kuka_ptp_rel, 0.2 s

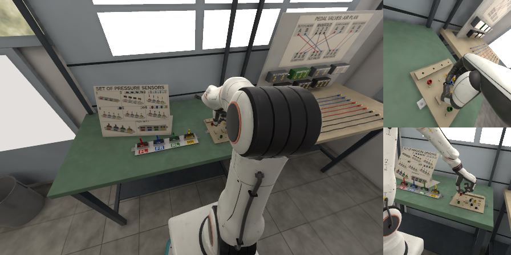R joints 15 6 116 -56 46 67, 570 -225 916, 1 0 -100, 45 -89 0, 0, tips 24 51 154, 26 80 157, 9 62 96, -14 59 86, -30 57 78. Torso joints 422. Base. Camera 20 131 1492, 68 -21 -70, -30 -95 0

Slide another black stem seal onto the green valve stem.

PTP_REL {A1 -4.51, A2 -3.13, A3 -0.09, A4 -0.23, A5 5.96, A6 -0.71}
GRIP(0.4)
